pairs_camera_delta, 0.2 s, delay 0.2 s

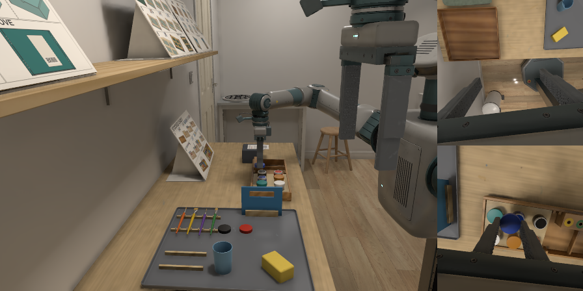R 174 74 1395, 3 96 29, 11 -29 95, 44. L 212 -2 484, 4 95 30, 2 -30 95, 128. Base. Camera 627, -4 -95 -30

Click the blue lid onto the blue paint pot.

R: position x=+12 y=+30 z=+35 rotation rx=+0.4 ry=+0.6 rz=-0.2 grip=-10 | L: position x=-1 y=+0 z=+0 | base forward=+0 left=+0 turn_left=+0.0
